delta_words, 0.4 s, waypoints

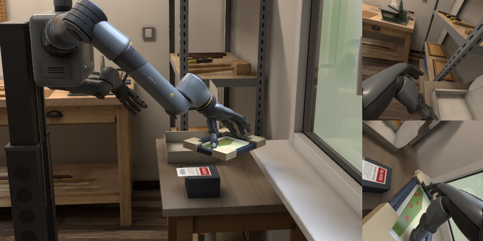R 141 466 1400, 32 92 -21, 60 -3 80, 96, tips 18 -26 114, 30 117 115, 6 126 112, -20 126 108. L -171 511 2031, 74 68 -1, 27 -30 -92, 96, tips 17 13 122, 29 -106 123, 6 -107 125, -18 -107 121. Base. Camera 699, 0 27 96, 100 0 0

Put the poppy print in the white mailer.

R left 6 down 6 away 25 ccw 3t499471469i504532471m500500500r500500500 L right 0 B500500500
